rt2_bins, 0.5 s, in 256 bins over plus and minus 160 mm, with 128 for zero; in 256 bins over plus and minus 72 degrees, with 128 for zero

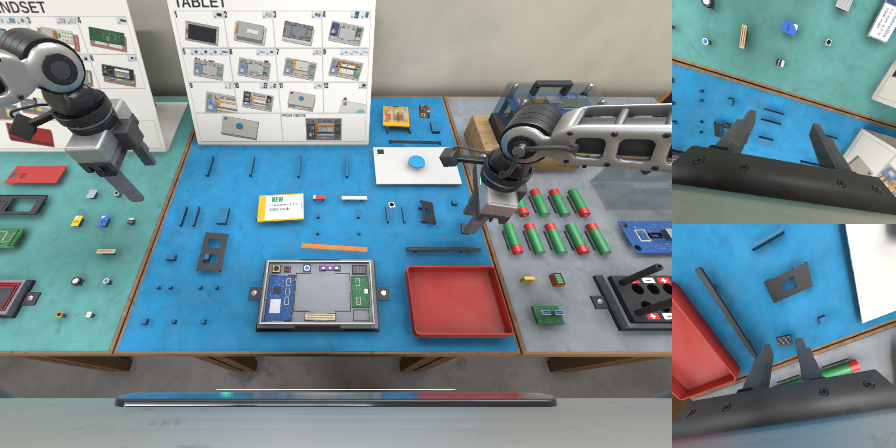R 420 -261 39, 0 0 -100, 98 -19 0, 32. L 463 351 113, 0 -1 -100, 100 7 0, 75. Base. Head 0 58. Camera 109 0 520, 53 0 -85, 0 -100 0

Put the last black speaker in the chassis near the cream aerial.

0 128 128 111 128 128 128 181 128 128 128 128 128 128 81 128 128 128 128 128
